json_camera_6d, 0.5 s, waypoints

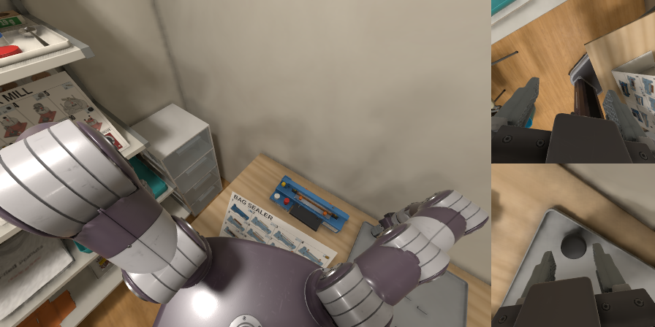R 628 314 825, 0 60 80, 100 -4 3, 55. L -349 118 557, -1 60 80, 96 -21 17, 94. Base. Camera 906, 0 -60 -80
{"right": {"position": [0.628, 0.314, 0.825], "rotation": [-0.046, -0.800, 0.599, 0.999, -0.037, 0.028], "gripper": 0.055}, "left": {"position": [-0.349, 0.118, 0.557], "rotation": [-0.270, -0.770, 0.578, 0.963, -0.213, 0.167], "gripper": 0.094}, "base": [0.000, 0.000, 0.000]}

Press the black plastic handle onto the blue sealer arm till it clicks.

{"right": {"position": [0.629, 0.331, 0.847], "rotation": [-0.047, -0.800, 0.599, 0.999, -0.037, 0.028], "gripper": 0.055}, "left": {"position": [-0.349, 0.119, 0.557], "rotation": [-0.264, -0.773, 0.577, 0.965, -0.210, 0.159], "gripper": 0.094}, "base": [0.000, 0.000, 0.000]}
